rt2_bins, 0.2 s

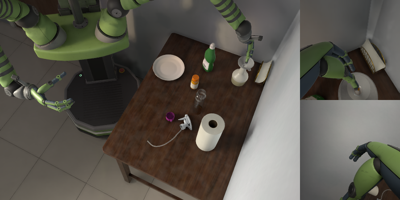R 571 -2 505, -20 97 15, 98 20 0, 118, tips 15 -28 141, 23 110 144, 6 110 144. L 306 916 173, 42 3 -91, 75 -57 33, 29, tips 15 -19 147, 23 -64 144, 6 -64 143. Camera 1227 278 1487, -49 4 -87, 13 99 -3

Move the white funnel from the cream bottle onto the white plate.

0 128 128 128 128 128 128 0 128 128 128 128 128 128 128 128 128 129 128 127 128 128 128 192 128 128 128 128 128 128 128 128 128
